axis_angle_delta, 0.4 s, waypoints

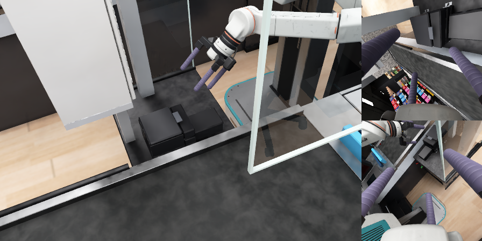R 421 29 347, 37 71 -60, 93 -26 27, 116. L 613 379 167, 71 0 -70, -70 0 -71, 116. Camera 924 1206 987, -18 -63 -75, -93 37 -9

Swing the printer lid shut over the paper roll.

right position: 0.0 0.0 0.0; rotation: 0.46 -0.82 -0.34 0.1
left position: -0.1 0.0 0.1; rotation: -0.53 0.55 0.65 0.1
